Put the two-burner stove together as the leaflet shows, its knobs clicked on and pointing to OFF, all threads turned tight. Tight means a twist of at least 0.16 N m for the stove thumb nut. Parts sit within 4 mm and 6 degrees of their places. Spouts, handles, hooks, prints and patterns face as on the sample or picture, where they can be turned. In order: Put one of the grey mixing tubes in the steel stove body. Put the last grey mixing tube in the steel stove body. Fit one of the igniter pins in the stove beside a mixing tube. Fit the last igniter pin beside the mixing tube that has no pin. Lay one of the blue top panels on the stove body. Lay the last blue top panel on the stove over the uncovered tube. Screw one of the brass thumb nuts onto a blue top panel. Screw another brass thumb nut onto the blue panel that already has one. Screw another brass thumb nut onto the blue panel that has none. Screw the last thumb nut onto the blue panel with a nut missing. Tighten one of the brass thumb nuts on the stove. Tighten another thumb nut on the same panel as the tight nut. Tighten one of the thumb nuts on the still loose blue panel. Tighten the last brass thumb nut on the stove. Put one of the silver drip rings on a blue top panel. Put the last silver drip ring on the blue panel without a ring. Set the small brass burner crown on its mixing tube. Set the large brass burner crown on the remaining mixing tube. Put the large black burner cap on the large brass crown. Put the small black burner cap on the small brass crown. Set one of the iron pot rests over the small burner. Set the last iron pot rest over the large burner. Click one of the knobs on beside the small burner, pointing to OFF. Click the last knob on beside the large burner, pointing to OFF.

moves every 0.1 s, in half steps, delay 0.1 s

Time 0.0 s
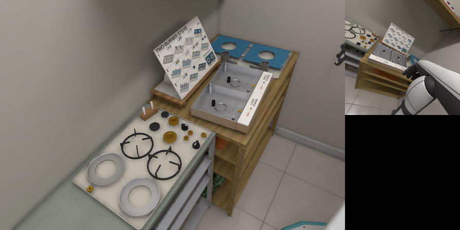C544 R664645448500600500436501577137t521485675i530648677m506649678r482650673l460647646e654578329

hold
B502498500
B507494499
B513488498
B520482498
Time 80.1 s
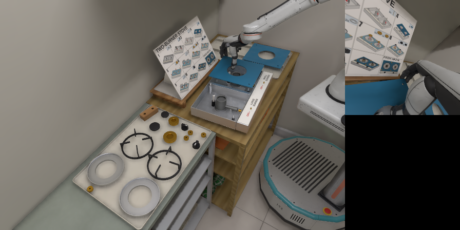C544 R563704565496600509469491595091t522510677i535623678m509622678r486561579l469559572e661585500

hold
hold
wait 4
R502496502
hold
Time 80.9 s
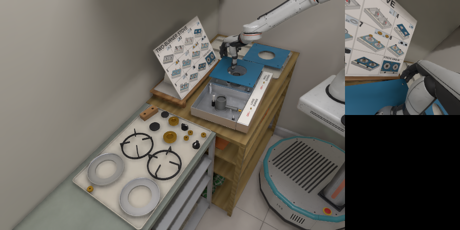C544 R562704565496600509469491595091t521511677i535623678m509623678r486561579l469559572e661585500

hold
hold
R504506500498500498500
R504514500
R504518500
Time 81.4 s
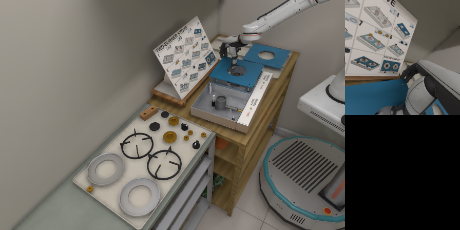C544 R562704565497600509469491595091t521511677i535623678m509623678r486561579l469559572e660585501

R504516500498502498500
R504512500t503543494i495474498
R504508500
R504508500
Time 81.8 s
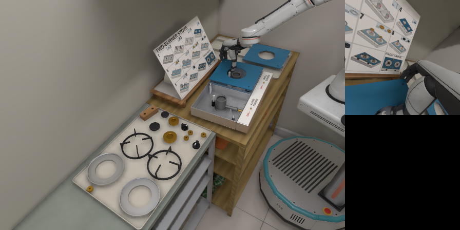C544 R563709565498600509470491595091t521511677i534623678m509623678r486561579l469559572e658586502

R504508500
hold
hold
hold
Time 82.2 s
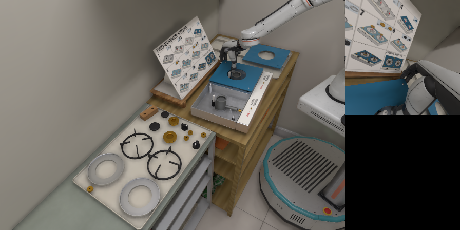C544 R563711566498600509470491595091t521510677i534623678m509623678r486561579l469559572e657587502

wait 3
R502502500
R502508500
R504510500
R504508500
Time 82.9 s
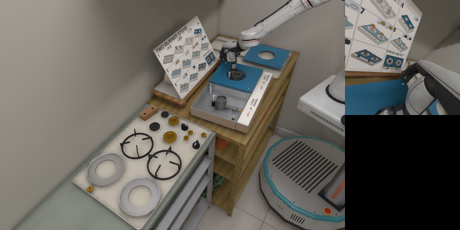C544 R563712566498600509470491595091t521510677i534623678m509623678r486561579l469559572e656587502

hold
hold
hold
R504500498500500500500t502522499i497487500m501489499
Rt500499500i500499500m500499500
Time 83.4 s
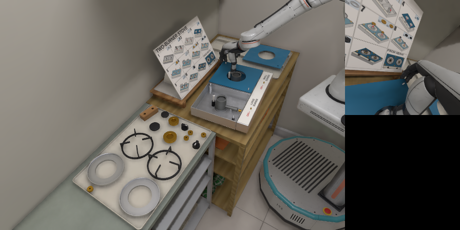C544 R563713566498600509470491595091t521510677i534623678m509623678r486561579l469559572e655587502

R504500500498500500500i500501500m500501500
Rt500499500i500501500m500501500
Rt500499500i500502500m500502500
Rt500499500i499503500m500503500
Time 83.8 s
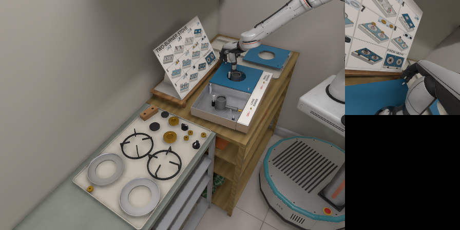C544 R563714566497600509470490595096t521507677i535625678m508624678r486561579l469559572e655587502

Rt500497500i499504500m501504500
R502498500
Rt500497500i500501500m500501500
R502498502i500499500
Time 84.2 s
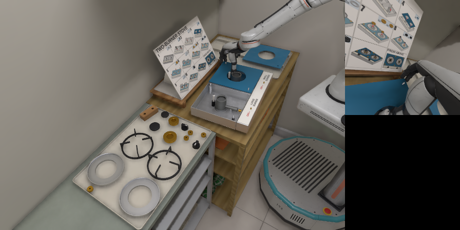C544 R563714566498600509470491595103t521505677i534629678m509628678r486561579l469559572e655587503

Rm500499500
hold
R502490500
R502476500t500501500
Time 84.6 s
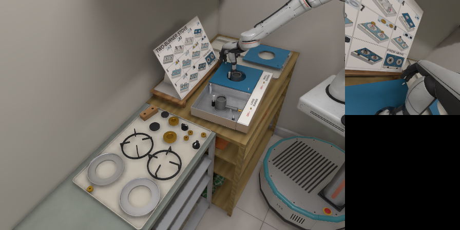C544 R563714566498600509469491595103t521504677i534628678m509628678r486561579l469559572e655588503

R502466500r501498503l500498503
R502464500r501498506l500498505
R502474500l500498505
Ri500499500r499499506l501499505
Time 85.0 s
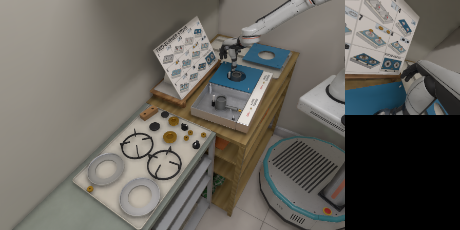C544 R563707566497600509470491595102t521504677i534628678m509627678r487559584l469557576e658586502

R502496500t500501500r499499506l501499506
Rr499499507l501499506
Rr500499504
Rr500500503l501500502
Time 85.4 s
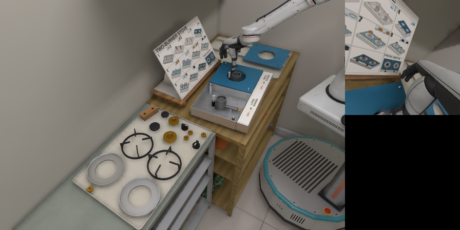C544 R563707566498600509470491595102t521505677i534627678m509627678r486558591l469556582e659586501

R504496502t500497500i500503500m500503500
R511488507500492500500r500500501
R521482515500482500500i500503500m500503500l500500501
R536480526500470500500
R544482533500462502500
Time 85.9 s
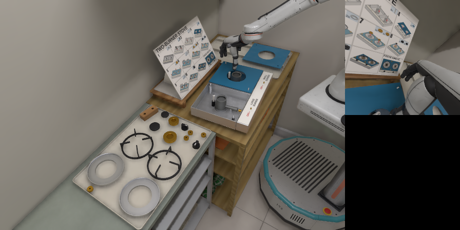C544 R564705567497600509465491593106t521503677i534630678m509630678r486557593l470556584e662584501

R542486529500466502500
R532490522498474500500
R525494518500478500500
R525494518500480500500
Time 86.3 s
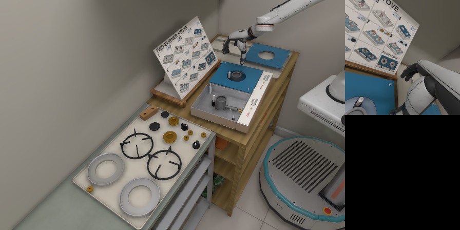C544 R572702573495600507441491580107t521502677i534631678m509631678r486557594l470556585e672581502

R525494516500480500500
R521492517500484502500
R517494513500488500500
R515496509500488500500
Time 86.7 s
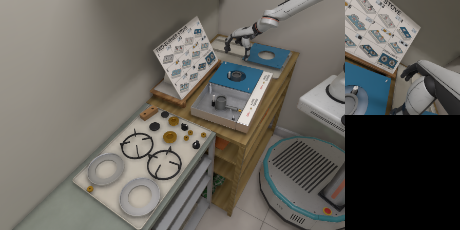C544 R577701577494600507430491571108t521502677i534631678m509631678r486557594l470556585e676581502

R515496509500490500500
R515498509500490500500
R513498509500490500500
R513498507500490500500
